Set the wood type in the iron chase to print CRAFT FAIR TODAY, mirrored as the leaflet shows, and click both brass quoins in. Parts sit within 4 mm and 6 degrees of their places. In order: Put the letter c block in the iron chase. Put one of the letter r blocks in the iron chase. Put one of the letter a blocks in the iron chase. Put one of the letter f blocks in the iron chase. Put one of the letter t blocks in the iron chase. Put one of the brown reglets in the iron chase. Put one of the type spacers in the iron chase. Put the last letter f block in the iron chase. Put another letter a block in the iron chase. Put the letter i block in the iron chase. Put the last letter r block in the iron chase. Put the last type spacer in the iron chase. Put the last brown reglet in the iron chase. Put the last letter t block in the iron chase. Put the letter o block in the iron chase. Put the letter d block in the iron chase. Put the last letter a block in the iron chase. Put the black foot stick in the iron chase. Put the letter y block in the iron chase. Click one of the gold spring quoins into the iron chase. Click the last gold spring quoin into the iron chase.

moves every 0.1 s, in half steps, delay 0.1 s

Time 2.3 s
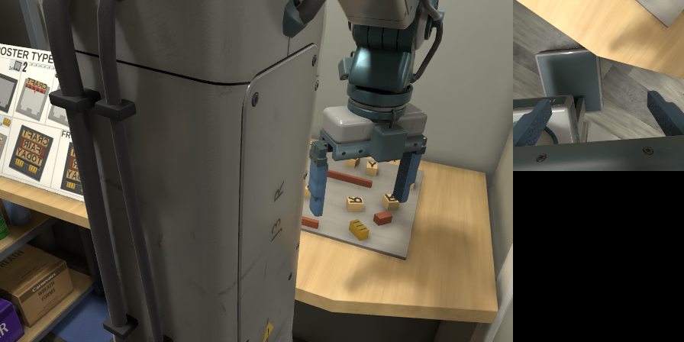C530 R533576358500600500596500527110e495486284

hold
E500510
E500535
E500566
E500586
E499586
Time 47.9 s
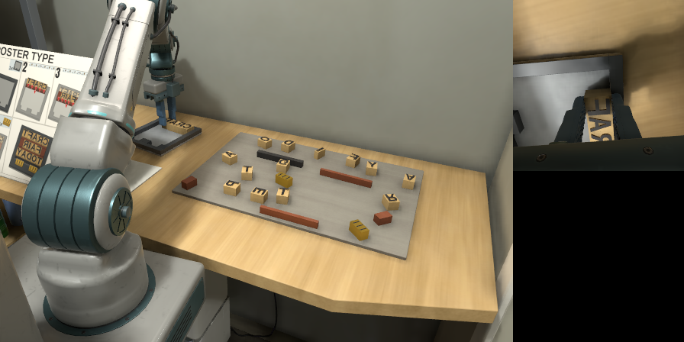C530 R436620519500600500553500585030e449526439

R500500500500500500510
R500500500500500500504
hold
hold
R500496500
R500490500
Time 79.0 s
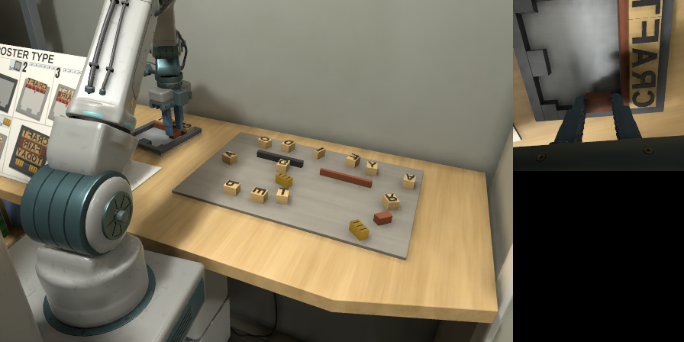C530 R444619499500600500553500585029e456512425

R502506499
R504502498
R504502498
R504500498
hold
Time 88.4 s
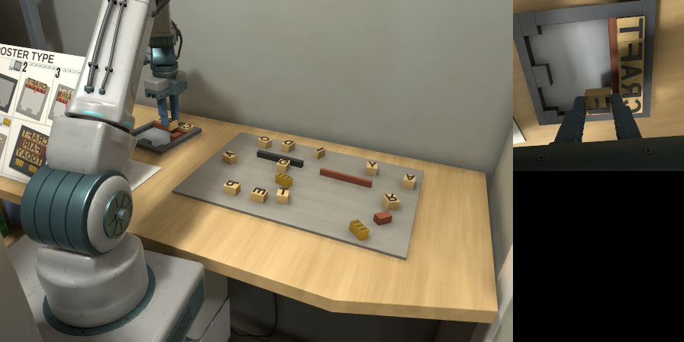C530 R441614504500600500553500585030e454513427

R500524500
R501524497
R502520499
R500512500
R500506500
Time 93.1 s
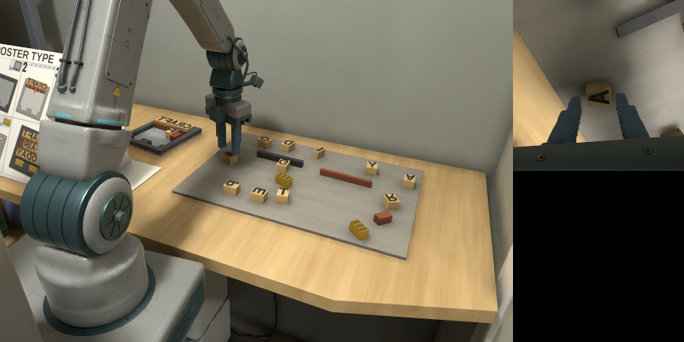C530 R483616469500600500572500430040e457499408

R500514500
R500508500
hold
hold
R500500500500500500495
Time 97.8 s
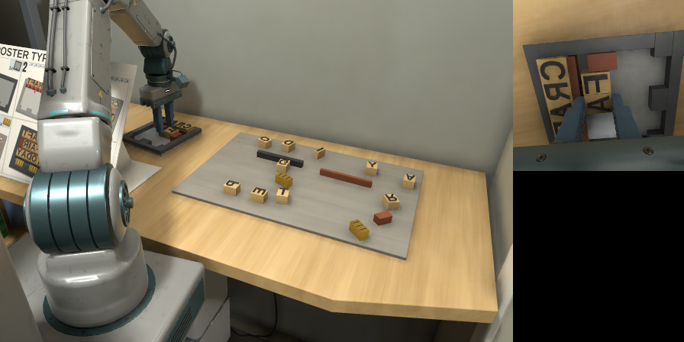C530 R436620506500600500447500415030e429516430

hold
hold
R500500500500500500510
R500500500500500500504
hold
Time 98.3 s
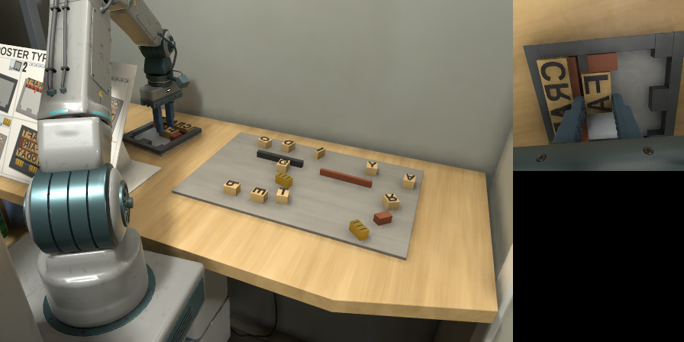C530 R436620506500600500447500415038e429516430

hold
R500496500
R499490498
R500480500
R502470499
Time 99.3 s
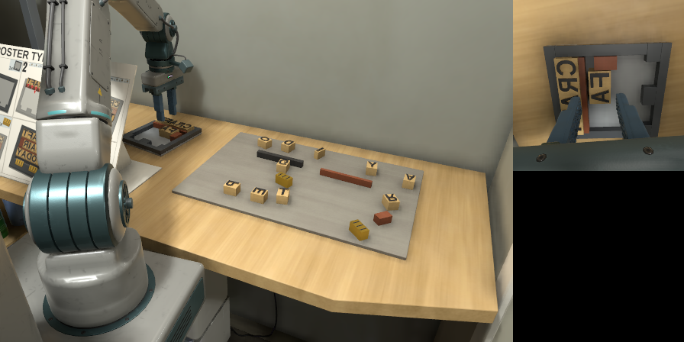C530 R440610505500600500455500411040e431512427

R573492479500442500500
R583498477500432500500
R587500476500428500500
R586500475499428498500
R586502475499428498500
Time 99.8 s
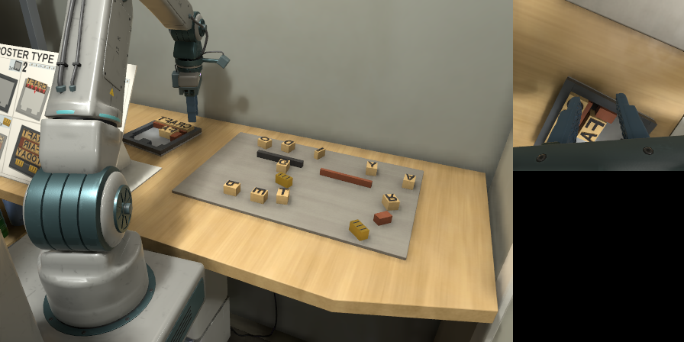C530 R460609500500600500510500400040e443509423

R587500476500428500500
R588500474498428501500
R588500474497428499500
R586500475499428498500
R587500476500428500500
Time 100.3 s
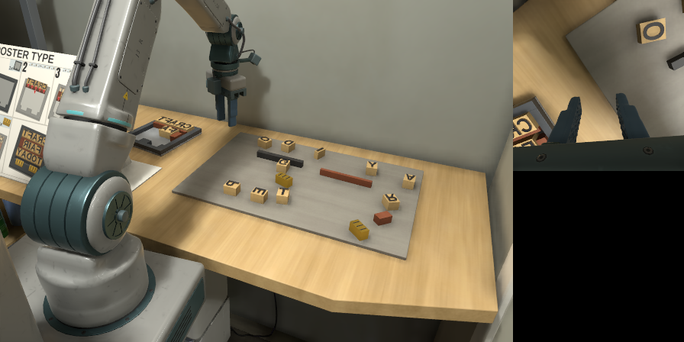C530 R482609494500600500568500427040e457508420

R589500475500428500500
R589500475500428500500
R586500475500428500500
R586502475498428501500
R587502476497428499500
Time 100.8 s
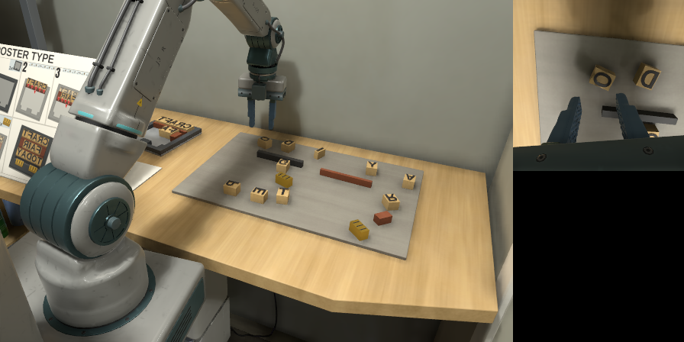C530 R505609488500600500598500483040e472509416

R587504476499428498500
R586508475500426500500
R584510476500428500500
R583514477500432500500
R571512480500440500500
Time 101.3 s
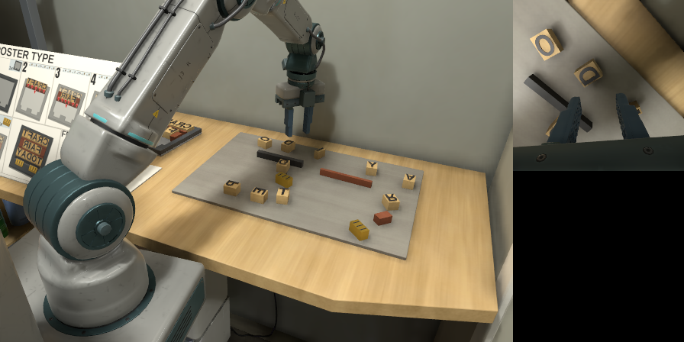C530 R528610482500600500589500546040e486515412

R557512483500452500500
R538510491500468500500
R522506495500482500500
R510504497500492500500
hold
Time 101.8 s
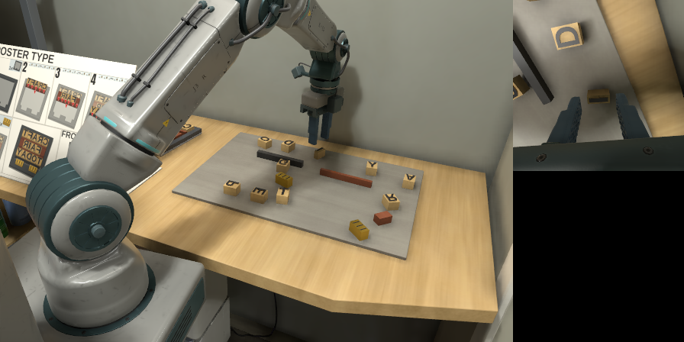C530 R539613479499600500570501572040e495520410

hold
R500508500499502498500
R499518498500506500500
R499524498500506500500
R501526497
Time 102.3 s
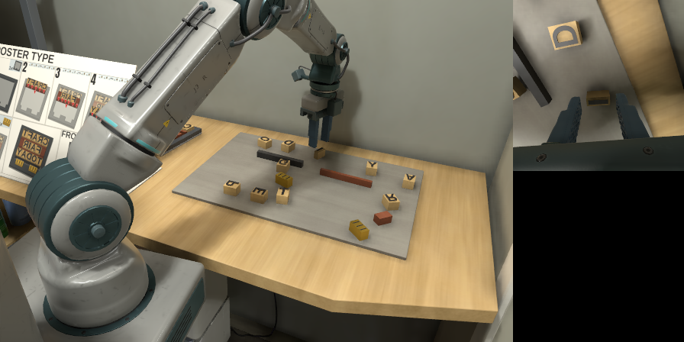C530 R539615479500600500571500570040e496521410

R500522500
R500516500
R500508500
hold
hold
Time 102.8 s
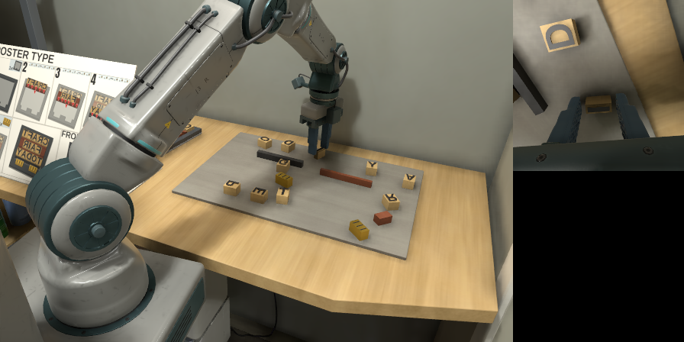C530 R539620479500600500572500570040e496522411

R500498500500500500495
R500500500
R500500500500500500491
hold
hold
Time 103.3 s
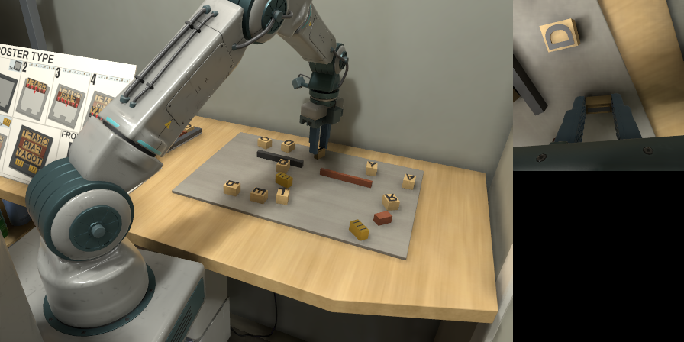C530 R539620479500600500572500570030e497523411

hold
R500494500500500500496
R500484500
R500470500
R498460501
R490456503
R479458507e487480489
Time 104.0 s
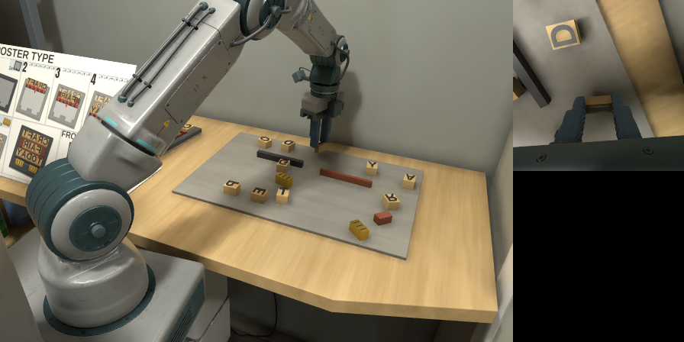C530 R539614479500600500572500570030e495521410

R455468513500498500500
R433478520500496500500
R407488529500494500500
R389496534500492500500
R377500536500492500500
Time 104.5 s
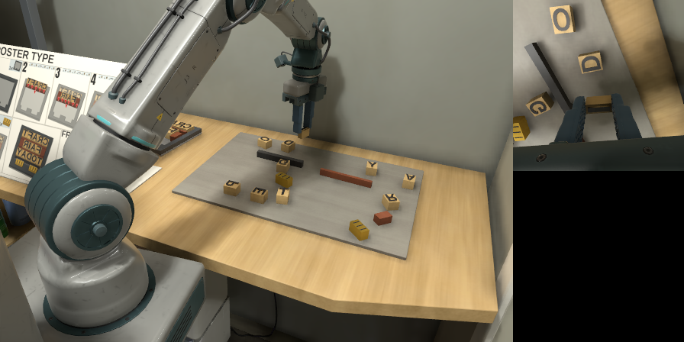C530 R526607483500600500570500572030e489514409

R375500537500492500500
R375500537500492500500
R376500539500492500500
R375500537501492502500
R376500539501492502500
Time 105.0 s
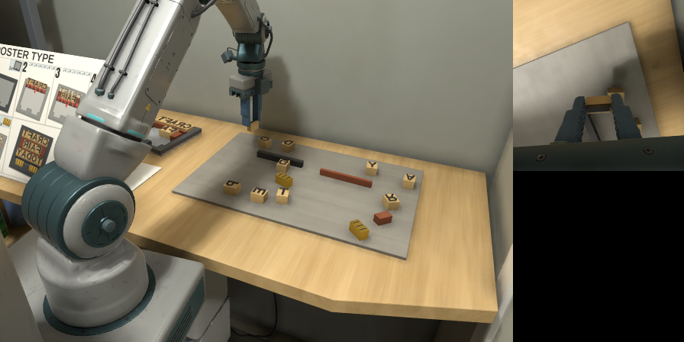C530 R493607492501600500564500577030e475510414

R376502539500492500500
R376504539500492500500
R375508537500492500500
R377512536501492502500
R379516537501492502500
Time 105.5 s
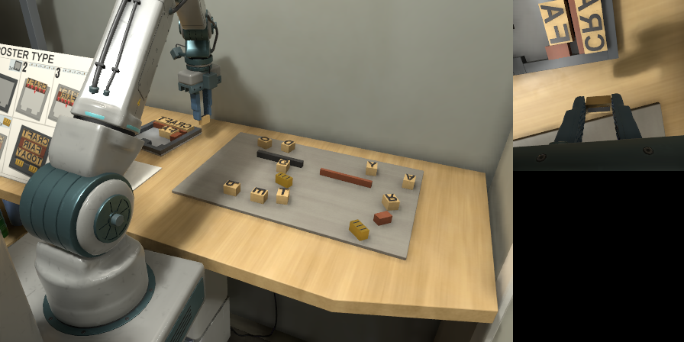C530 R460608501500600500559500581030e463510422

R387516535500492500500
R407516529500494500500
R428514522500496500500
R457510514
R479506507
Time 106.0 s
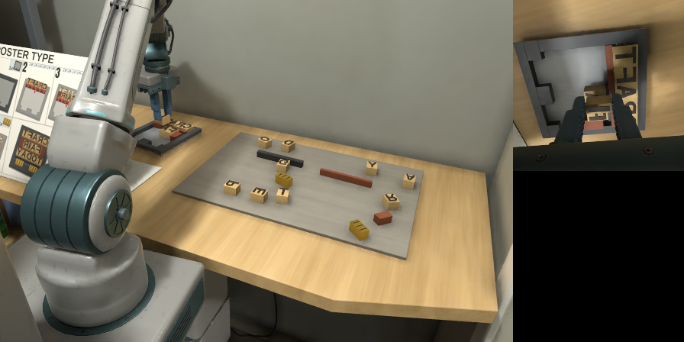C530 R434612509500600500554500584030e452516431

hold
hold
hold
hold
R499506498
R499514498
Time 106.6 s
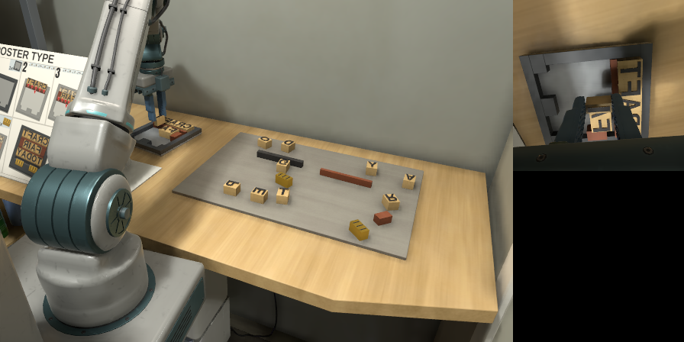C530 R431613510500600500554500584030e450517432

R500522500
R500524500
R500524500
R500520500
R502514499
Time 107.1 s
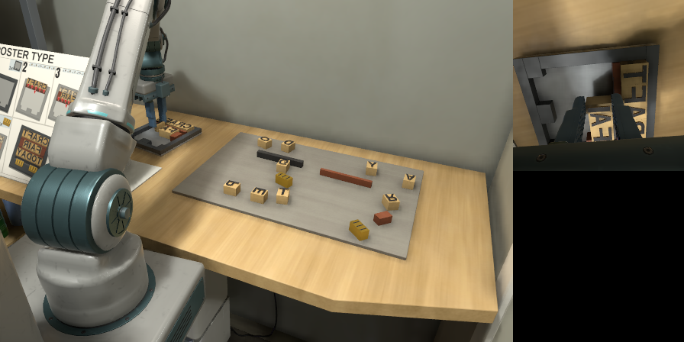C530 R431618510500600500554500584030e450519433

R502506499
R504502498
R504500498
R504500498
hold
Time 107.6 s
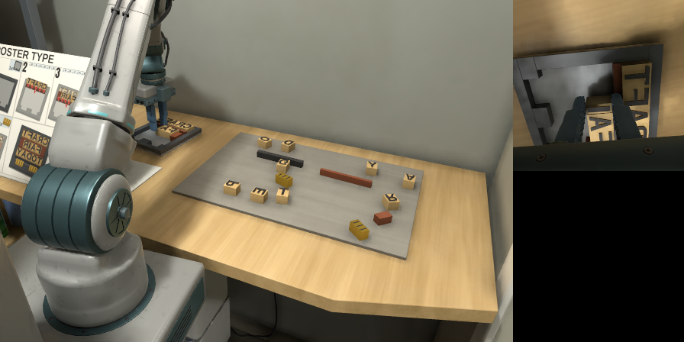C530 R431620510500600500554500584030e451520434

hold
hold
R500500500500498500510
R500500500500498500504
hold
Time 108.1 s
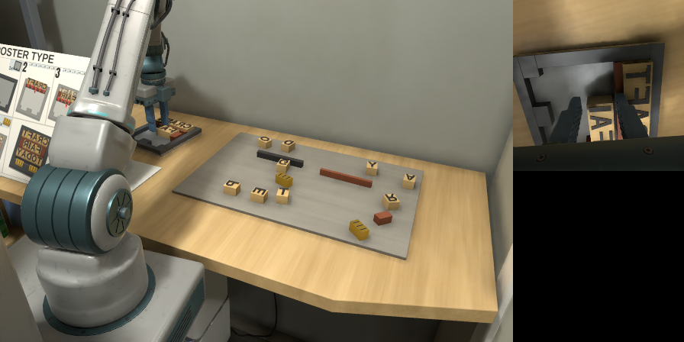C530 R431620509500600500553500585039e451519434

R501494502
R500486500
R499474498
R502468499500502500506
R507462496500504500500
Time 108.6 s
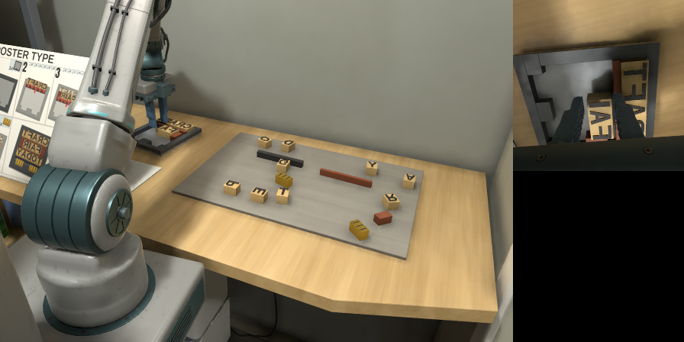C530 R432616509500600500553500585034e451518433

R517464489500508500500
R537472476500518500500
R560480464500530500500
R584490449500542500500
R596496438500548500500
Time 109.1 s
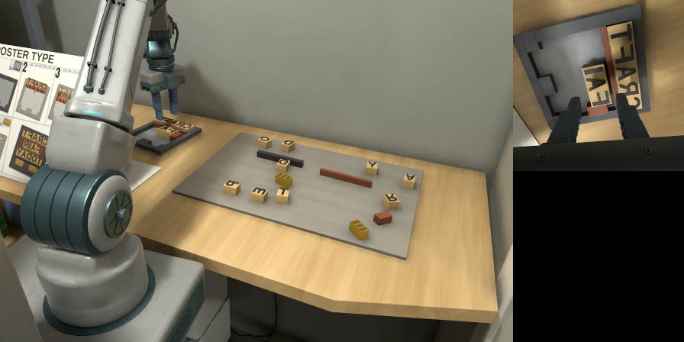C530 R441609504500600500566500575040e453512426

R605500433500552500500
R607500432500554500500
R608500431500554500500
R608498431500554500500
R608498431500554500500
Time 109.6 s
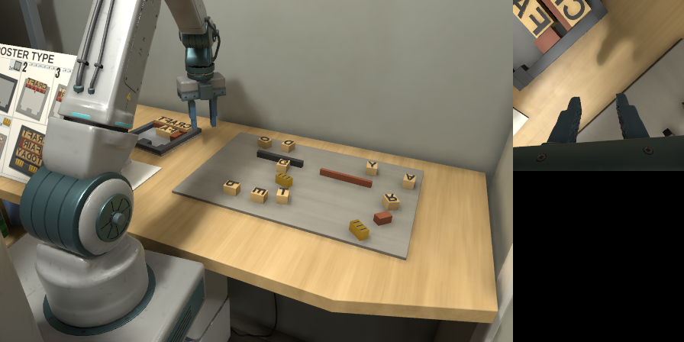C530 R469609487500600500593500536040e460503413

R607500432500554500500
R607500432500554500500
R607500432500554500500
R608500431500554500500e532496471
R609500433500554500500
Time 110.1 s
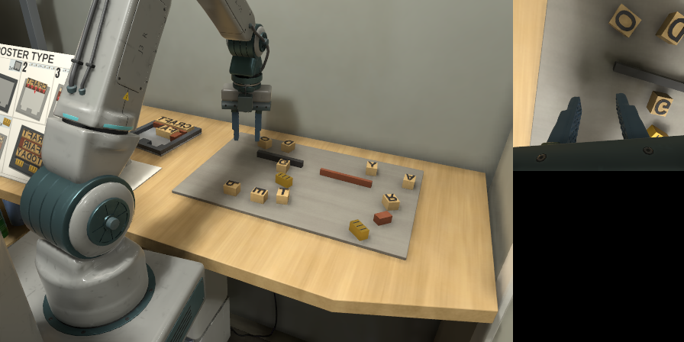C530 R497609469500600500599500488040e466499404

R609498433500554500500
R607500432500554500500
R607500432500554500500
R608500431500554500500
R608502431499554498500
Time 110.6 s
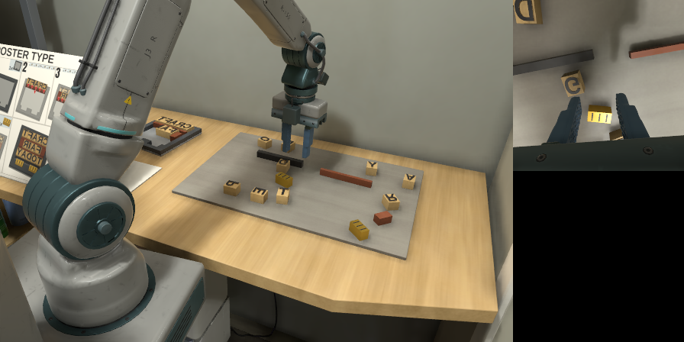C530 R525609452500600501582501442040e474500398

R607504432499554498500
R608506434500554500500
R608508434500552500500
R603510434500550500500
R597512439500548500500
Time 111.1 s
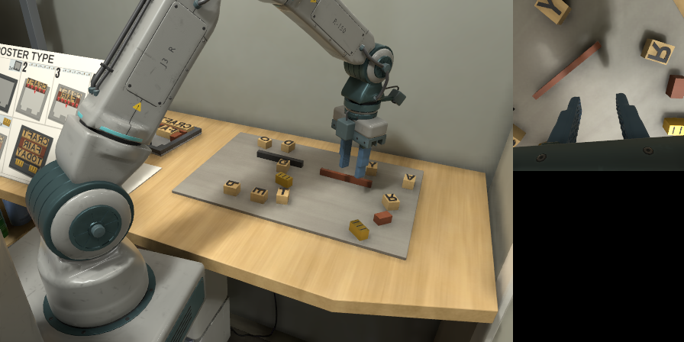C530 R554610435500600500545500411040e486505397

R579512449500540500500
R562512463499530498500
R536506479499518498500
R518504488499510498500
hold
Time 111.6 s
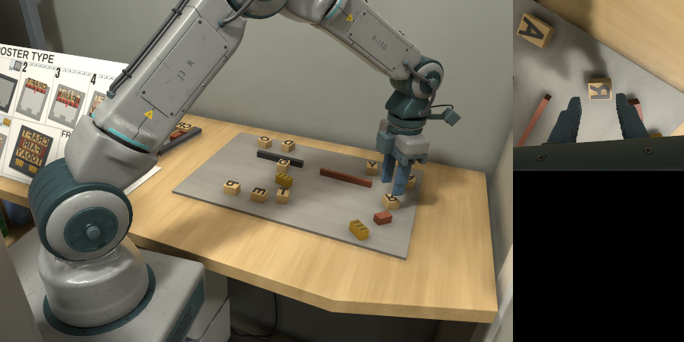C530 R570613425500600500518500402040e497513397

hold
hold
R501508502500502500500
R501518502500506500500
R501524502
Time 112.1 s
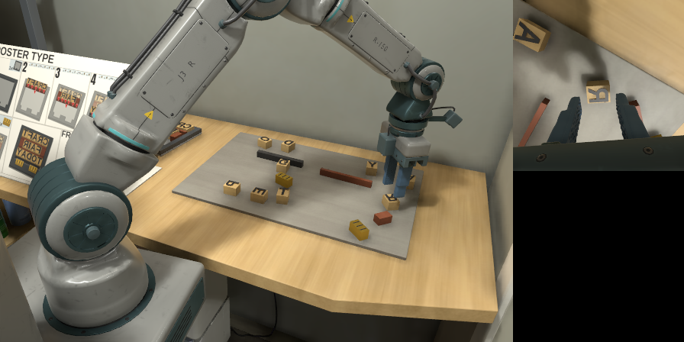C530 R571614424500600500516500401040e497513397

R500524500500504500500
R499520498
R500516500
R500508500
hold
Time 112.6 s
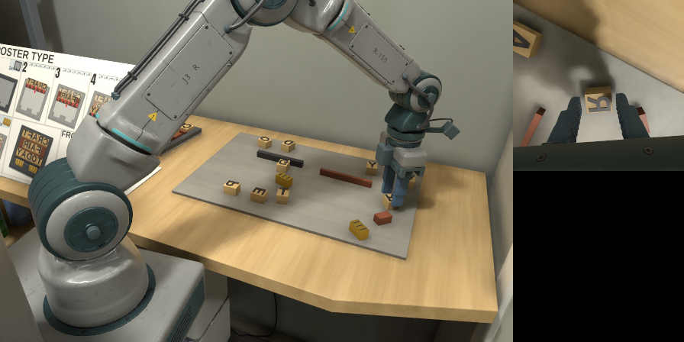C530 R571620425500600500514500401040e499515398

hold
R500500500500500500495
hold
hold
hold
R500500500502500499491
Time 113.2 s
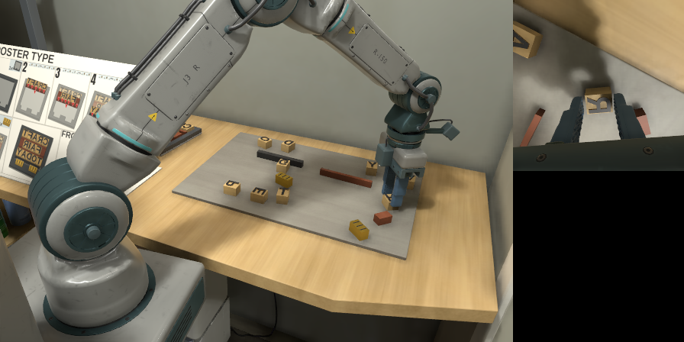C530 R571620425500600500514500401035e499516399

hold
R500500500500500500500
R500500500
R500500500500500500496
hold
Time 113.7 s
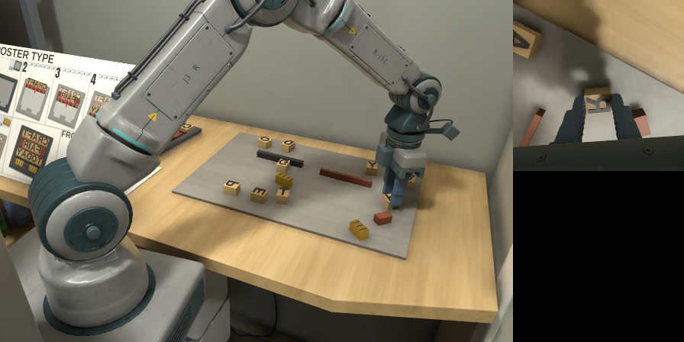C530 R571620425500600500514500401030e499516398

hold
R500492500
R500484500
R500470500
R498462501
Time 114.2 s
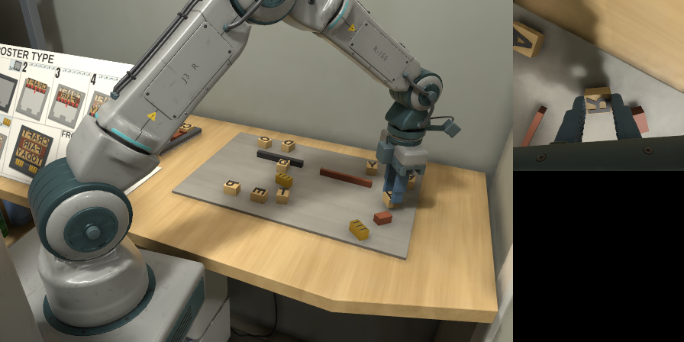C530 R571618424500600500514500401030e498515398

R491456505500496500500
R481456510500490500500
R460466523500480500500
R441478538498470501500
R417490553498460501500
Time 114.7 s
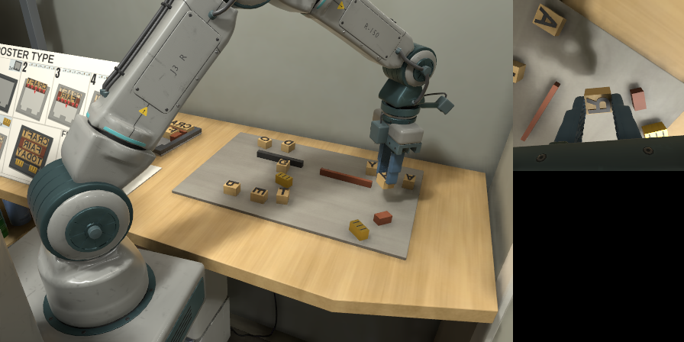C530 R565608428501600500524500403030e493510396

R401496561498452501500
R392500566500448500500
R390500570501446502500
R390500570501444502500
R390500570500444500500
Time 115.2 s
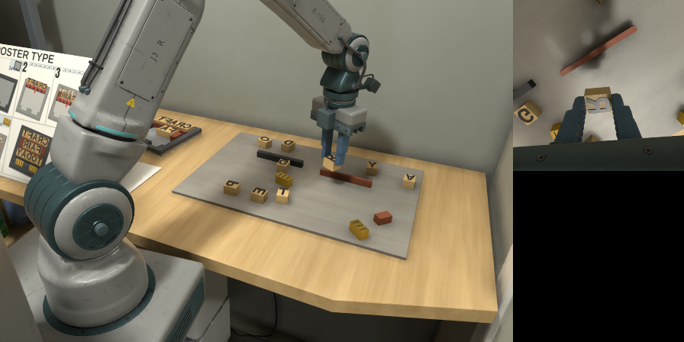C530 R539607444500600500564500423030e480502397

R389500568500446500500
R390500570498446501500
R390500570498446501500
R390500570501446502500
R390500570501446502500
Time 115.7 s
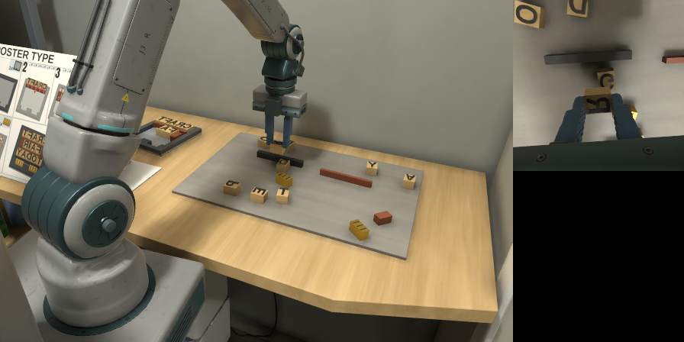C530 R509607462500600499593499463030e470499400

R392500569500444500500
R390502570500444500500
R390500570500446500500
R390500570500446500500
R390500570500446500500
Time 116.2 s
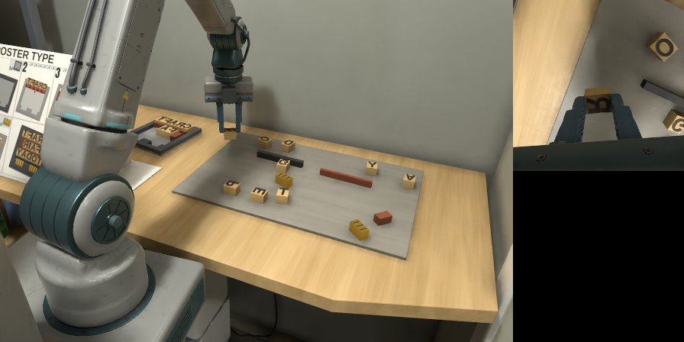C530 R480607480500600500599500512030e463500406

R390502570501446502500
R390504570501446502500e486528546
R390510570500446500500
R390514570500446500500
R393516568500446500500
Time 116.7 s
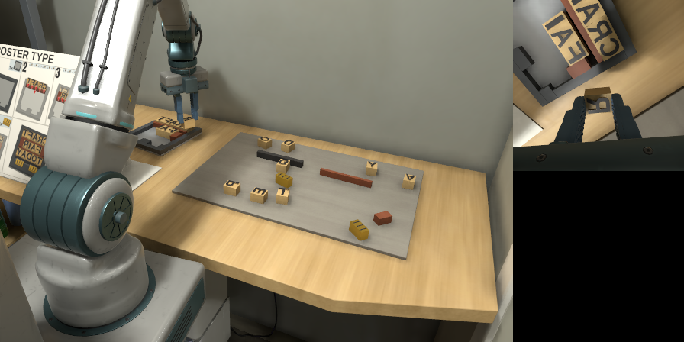C530 R451608497500600500582500557030e457506418

R400516564500450500500
R417516553501460502500
R437514538501470502500
R464510521502480499500
R483506511502490499500
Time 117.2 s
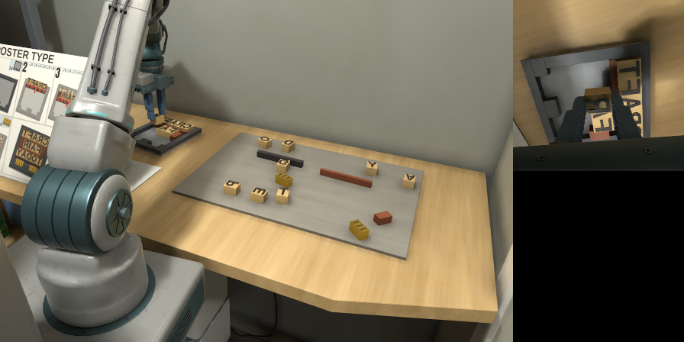C530 R430612511500600499556501583030e450517432

R494502506
hold
hold
hold
R502506499
R501514497
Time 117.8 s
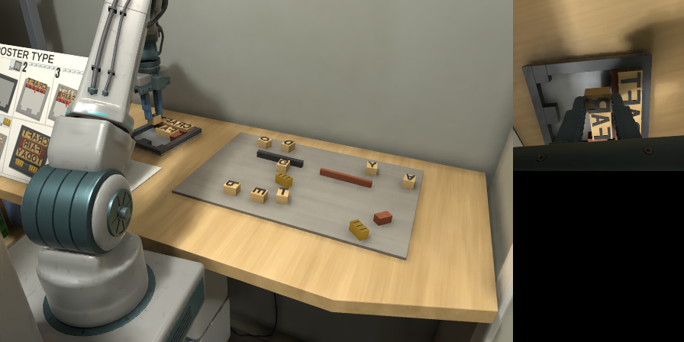C530 R428613512500600500553500584030e449519433

R499522498
R500526500
R500524500
R500520500
R500512500
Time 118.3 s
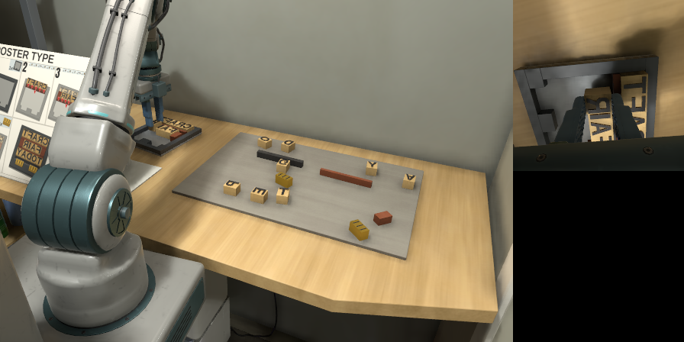C530 R428618512500600500554500584030e449520435

hold
R504502498
R505500497
hold
R502502499
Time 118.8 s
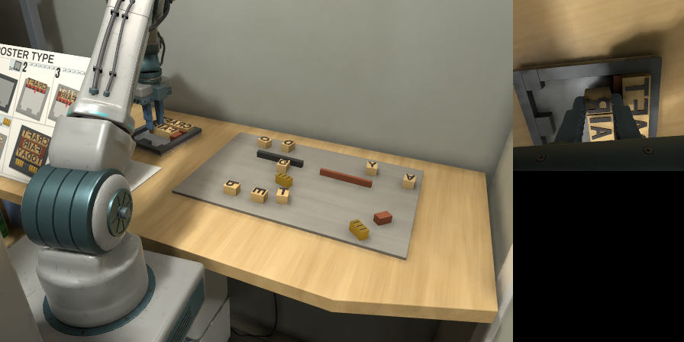C530 R429620511500600500554500584030e450521435

hold
hold
R500502500498500501510
R500502500498500501504
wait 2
R500496500
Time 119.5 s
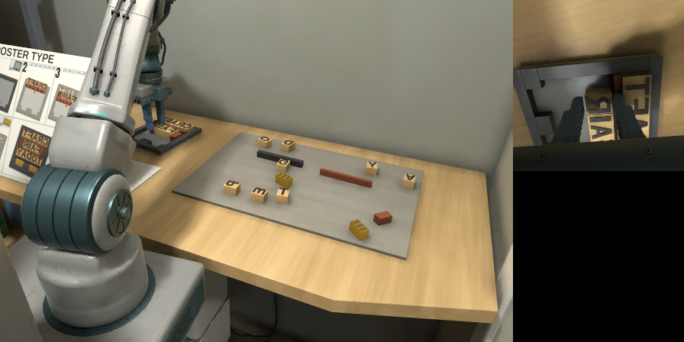C530 R429620511500600500554500584034e450521435

R500490500
R500480500
R500470500
R503464496502500499506
R510462493
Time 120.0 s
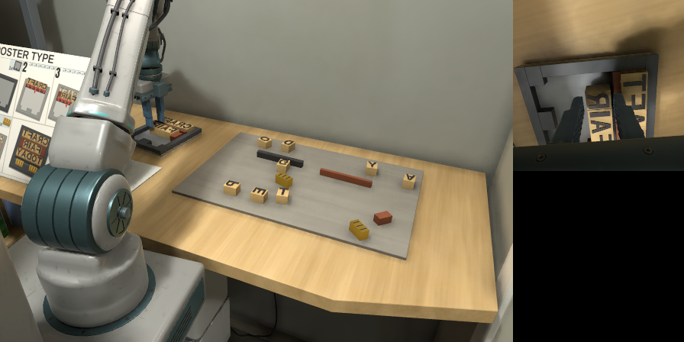C530 R429616511500600500554500584034e450520434

R525466480500502500500
R547474464498506501500
R568486446498510501500
R587494433500512500500
R598498425500514500500
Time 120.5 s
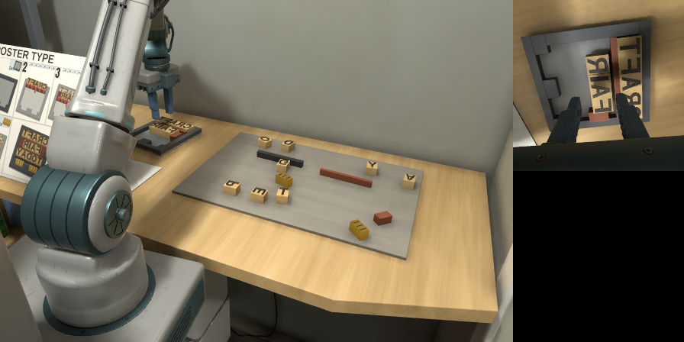C530 R438609504500600500557500582040e454512426

R603500421500514500500
R604500420500516500500
R604500420499514498500
R604500420497514499500
R603500421498514501500
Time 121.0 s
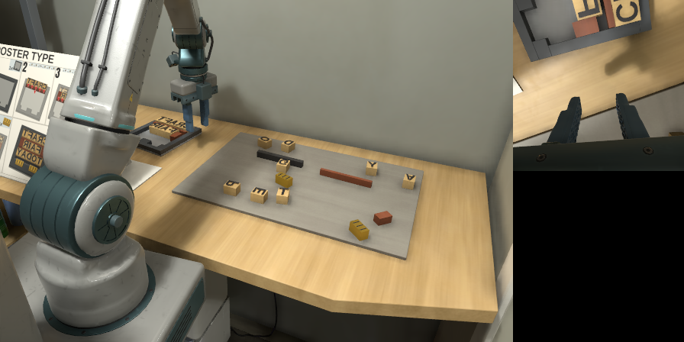C530 R465609485500600501567499574040e462502410

R603500421500516500500
R603500421500516500500
R603500421498514501500
R603500421498514501500
R605500420500514500500
